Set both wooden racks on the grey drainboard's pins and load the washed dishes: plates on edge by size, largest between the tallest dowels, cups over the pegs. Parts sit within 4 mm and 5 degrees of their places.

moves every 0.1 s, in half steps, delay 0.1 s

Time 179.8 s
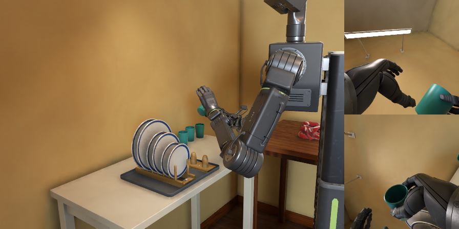C514 R539578611445436446432498573049t512508604i517570605m503570605r489565602l477566592e640584641 L533568589481514597519598490070t513502605i518419606m504419605r489419602l477422590e548594471

R490458493479486528500 L495504531
L491506551501500498500
L488508562
L488506556
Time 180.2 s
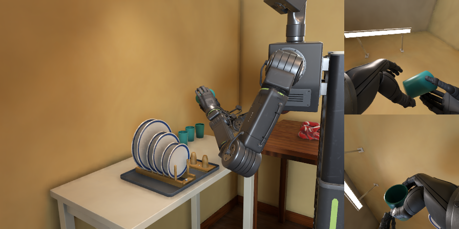C514 R537571610460422451427495568049t512508604i517570605m503570605r489565602l477566592e636586640 L532569594481513597519598490070t513502605i518419606m504419605r489419602l477422590e547595477

L493504534
L498500514
hold
hold
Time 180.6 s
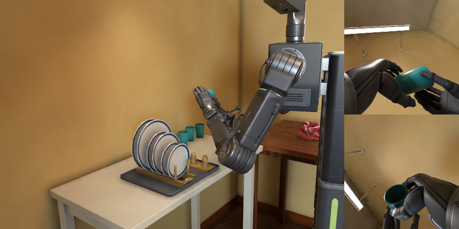C514 R537571610460422451427495568049t512508604i517570605m503570605r489565602l477566592e636586640 L531570601481513597520598490070t513502605i518419606m504419605r489419602l477422590e546596482

hold
R501498498 L502500501500498500500t500498500i500502500m500503500r500503500l499503501
L502500505t500493500i500507500m500508500r500508500l499509501
L503500503501496498500t500489500i500511500m500512500r500512500l500511501
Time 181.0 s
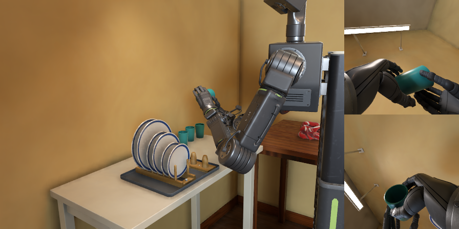C514 R537571610460422451427495568049t512508604i517570605m503570605r489565602l477566592e636586640 L531570601480513597520598491065t513499605i518422606m504422605r489422602l477426592e547596482

Lt500490500i500511500m500512500r500512500l500503500
L503500499t500490500i500510500m500505500r500505500l500503499
L503498499500500500500t500497500i500504500m500505500r500505500
Lt500501500i500500499m500501500r500505500l500504500
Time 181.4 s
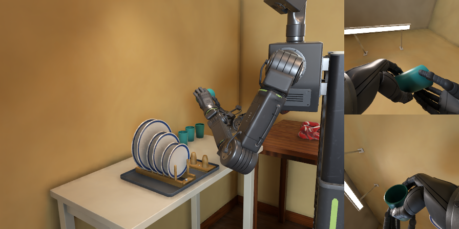C514 R537571610460422451427495568049t512508604i517570605m503569605r489565602l477566592e636586640 L531570601479513597521597491046t513490605i518431606m504432605r489432602l477433592e548597483

Lt500496499i500503499m500502499
Lt501490499i500505499m500502499
Lt501487499i500507500m500503500
Lm500504500
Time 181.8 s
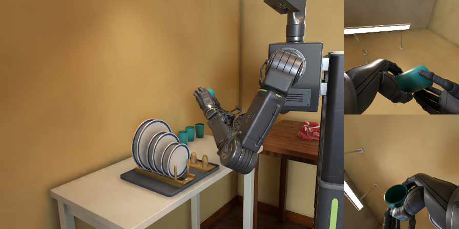C514 R537570610460422451427495568049t512508604i517570605m503569605r489565602l477566592e636586640 L531570601480514597521597491045t513489605i518432605m503433605r489436602l477435592e548597483

Lt501487498i499509499m500506499r500503500l500503500
Lt501487498i499510499m500507499r500504500
Rt500511500i500494500m500497500 Lr501502499
Rt500504500i500498500m500499500 Lt501486498r501502499
R503500499t500499500i500501500m500501500r500501500l500501500
Rt500499500i500501500m500502500r500502500l500502500
Rt500498500i500502500m500502500r500503500l500503500
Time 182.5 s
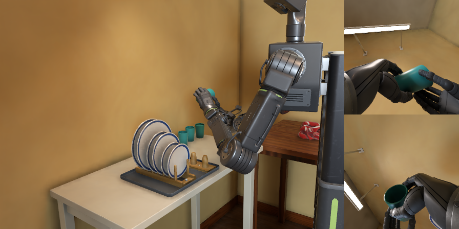C514 R538571610460422451427495568052t512506604i517571605m503571605r489566602l477567592e636586640 L531570601480513597520597491044t513490604i517433605m503434605r490438602l477438592e548597483

Rt500498500i500502500m500503500r500503500l500503500
Rt500495500i500506500m500506500r500507500l500506500
Rt500491500i500510500m500510500r500515500l500513497
Rt500491500i500510500m500510500r500514500l500512497 Lt500485498i500508499m500504499r500501500
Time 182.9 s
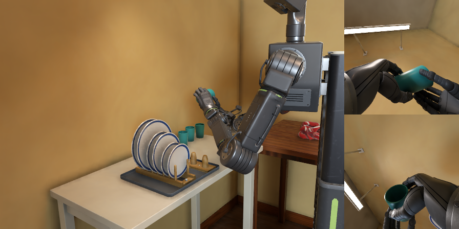C514 R538571610460422451427495568063t512501604i517577606m503577606r489574603l477574591e636586640 L531570601480514597520597491044t513490604i517433605m503435605r490438602l477438592e548597483

Rr500510499
Rl500504499
Rl500502499
Rr500501500
Le489496500
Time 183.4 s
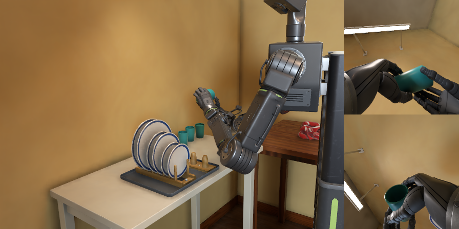C514 R538571610460422451427495568076t512495604i517584605m503583605r489584602l477583589e636586640 L531570601480514597520597491044t513490604i518433605m503434605r490438602l477438592e548597483

Le477488498
R503502499 L502498496e469482495
R506510505 L501498492
R514524513 L503498484
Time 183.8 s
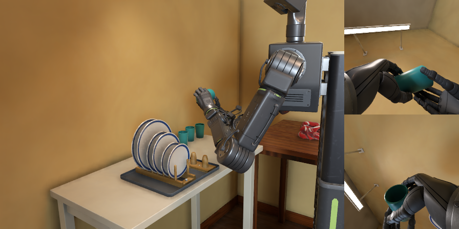C514 R538571611460422451427495568076t512495604i517584605m503583605r489584602l477583588e636586640 L531570601480513597520597491044t513490604i518433605m503434605r490438602l477438592e544595482

R520538524500502500500 L505498474497498501500
R522552534501508498500 L502500470494494504500
R518558543502520495500 L491510476485486509500
R509562552505538489500 L476522494473476516500
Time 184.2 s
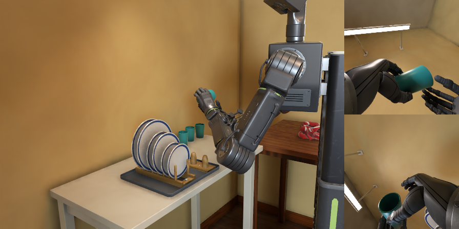C514 R541579616458423453429495571076t512495604i517584605m503583605r489584602l477583588e638586640 L531570597477516596519597488044t513490604i518433605m503434605r490438602l477438592e546595479

R496564562508556482500e509524469 L458536516457468522500
R485568568510570474500e507532459 L444546536445462530500
R478568573510578467500 L436554550434464534500
R476570575510582458500 L431562557426468537500
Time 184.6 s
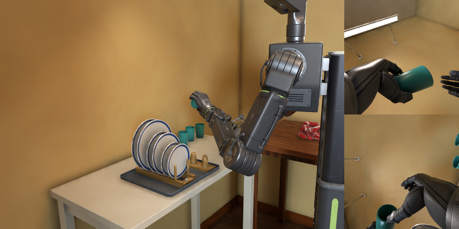C514 R538589627435431467456498590076t512495604i517584605m503583605r489584602l477583588e639590634 L522577602456534583509594467044t513490604i518433605m503434605r490438602l477438592e548597483

R473570576507580450500 L426566559419474539500
R471568575506576443500 L424568558417480540500e381406572
R473568576502570437500 L425568556414488541500e390396580
R471566575498564431500 L426572553414496541500e405392585
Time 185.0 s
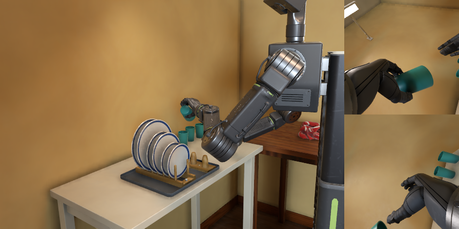C514 R533601640411454498498500600076t512495604i517584605m503583605r489584602l477583588e639596625 L510589611438553557497572431044t513490604i518433605m503434605r490438602l477438592e530584494

R470566577494556425500 L432580549414504541500e426396587
R468564576490548419500e469520466 L440588541417510540500e447404590
R468562578485538415500e461512485 L450598533420514537500e465416589
R466560577480526412500 L460600526426516533500
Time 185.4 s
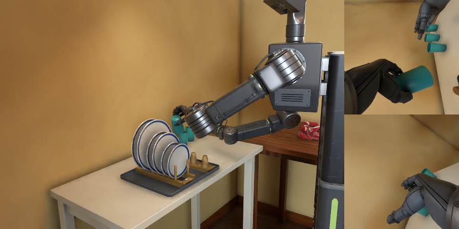C514 R528613654404495526527499596076t512495604i517584605m503583605r489584602l477583588e635600619 L500603618426558534482531407044t513490604i518433605m503434605r490438602l477438592e520569508

R466560577476514412500 L470596517440516526500
R467556575473504418500 L479588513455514517500
R469552569472496424500 L489580506474510510500
R475540557477492439500 L496576500485506504500
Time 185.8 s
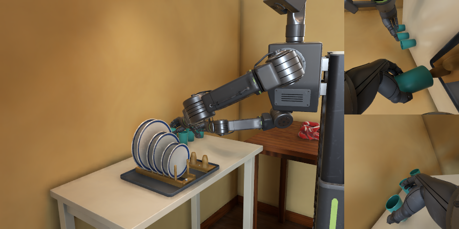C514 R522625667414541530532498595076t512495604i517584605m503583605r489584602l477583588e626599623 L495619621421557523473501404044t513490604i518433605m503434605r490438602l477438592e521565519

R485524535482492461500 L501570498
R493510515491496481500 L502564496
L503554497
L502542496
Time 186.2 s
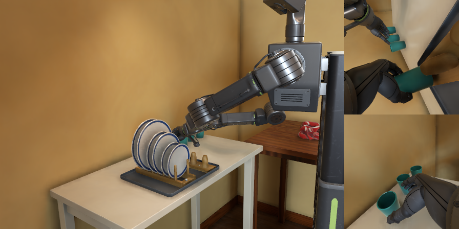C514 R521629672421557523529500596076t512495604i517584605m503583605r489584602l477583588e622596628 L495630621421557522471498404044t513490604i518433605m503434605r490438602l477438592e526570522

L503526497
hold
L502502496
hold
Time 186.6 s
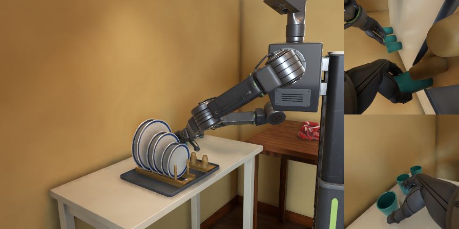C514 R521629672421557523529500596076t512495604i517584606m503583605r489584602l477583588e622596628 L495633621421557522471498404044t512490604i517433605m503434605r489438602l477438592e528572522

hold
L502498496m501505499r499501500
L502494496
L503492497499500497500
L505494498497500497500
hold
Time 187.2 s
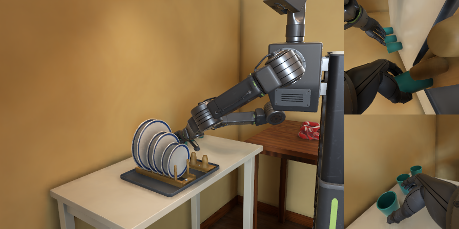C514 R520629672421557523529500596076t512495604i517584605m503583605r489584602l477583588e622596628 L495632621421558522471498404044t512490604i517433605m503434605r488438602l477438592e527572522

L503500497r501502500
L501502498
L501504498
L501504498
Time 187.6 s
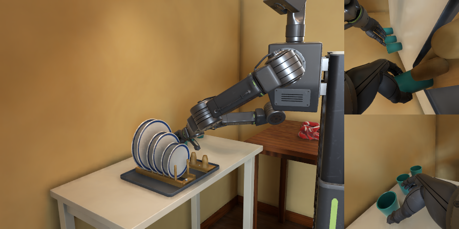C514 R521629672421557523529500596076t512495604i517584605m503583605r489584602l477583588e622596628 L495633621422559522471497404044t512490604i518433605m504434605r489439602l477438592e527571523

hold
hold
hold
R481514503
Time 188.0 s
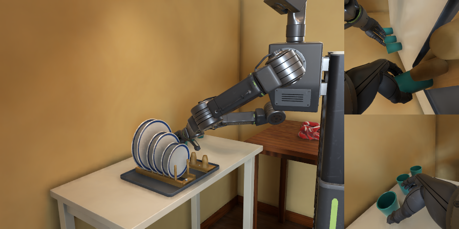C514 R521629672421557523529500596076t512495604i517584605m503583605r489584602l477583588e622596628 L496633621422559522471497404044t512490604i517433605m503435605r489439602l477438592e527572523

R462530507501500498500
R447540511 Lt502485499i501507500
R447538511
R462526507
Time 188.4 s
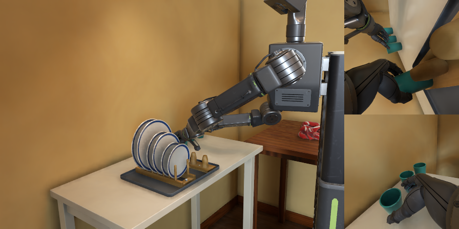C514 R514634673422558524529500596076t512495604i517584605m503583605r489584602l477583588e614596626 L496633621422559522471498404044t512490605i518434605m503435605r489439602l477438592e527572523

hold
hold
hold
Lt503485498i500507499
hold
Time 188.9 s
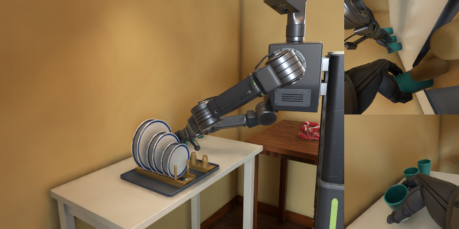C514 R511636674422558523529500596076t512495604i517584605m503583605r489584602l477583588e611596625 L496633621422559522471498404044t512490605i518434605m503435605r489439602l477438592e527572523

Rt500506500i500495500m500495500r500494500l500495502 Lt501492500i500504500m500502500r500501500
Rt500512500i500489500m500489500r500488500l500490503 Lt499500500i500500501m500499500r500499500
Rt500512500i500489500m500488500r500487500l500489503 Lt500501500i500499500l500499500
Rt500511500i500490500m500488500r500488500l500495501 Lt500501500i500498500m500498500r500498500l500498500
R501498498t500503500i501500500m500499500r500495500l499499499 Lt501502500i500498500m500498500r500497500l500497500
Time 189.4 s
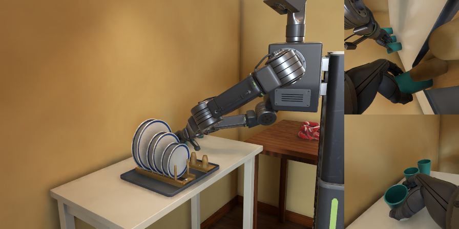C514 R511636674422558523529500596052t512507604i517572606m503571605r489571602l478569593e611596625 L495633621422559522472497404048t512493605i518432606m503434605r489438602l477437592e527572523

Rt501508500i500498500m500499500r500497500l499500499 Lt500502500i500497500m500497500r500497500l500496500
Rt501513499i500495499m500499499l499501498 Lt501507500i500492500m500491500r500488500l500487499
Rt501514499i499493500m500497499 Lt500509500i500489500m500487500r500484500l500484497
Ri500491499m500495499r500498500l500500498 L502498496r501486500
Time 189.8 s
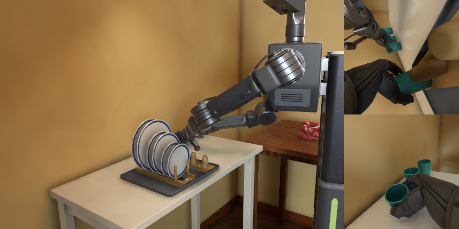C514 R511636674422558523529500596050t513510605i518573605m503572605r489568602l477568592e611596625 L495633621422559522471497404062t512498605i518424606m503425605r489427603l477425591e527572523

Rt500513499i500490500m500494500r500497500l500499499 Lt500504500l500494498
hold
hold
hold
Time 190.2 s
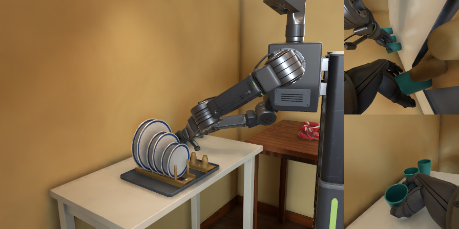C514 R511636674422558523529500596049t513509605i518571605m503570606r489566602l477567591e611596625 L496633621422559522471497404071t512503605i518420606m503419605r490419602l477419589e527572523

L501496498
R501496498 L501488498e492488503
R501492498 L501474498e485478500
R502478496 L505456498502502496500
R502460495501502503500 L512440499501504492500
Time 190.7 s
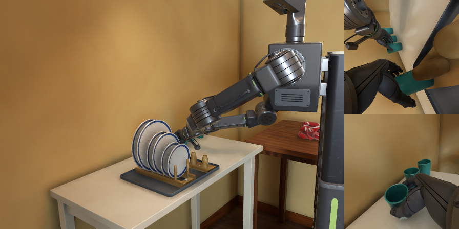C514 R511635674422558523529500596049t512509605i518571605m503570606r489566602l477567591e611596626 L496630621422559522471498404071t512503605i518420606m503419605r490419602l477419589e525569522

R510446483503504512500 L530434502504508480500
R515440465506508525500e529510489 L551436508508514462500
R528444442509510543500e542522469 L575444514515522446500
R537454418512512562500e553532445 L596450516524526432500
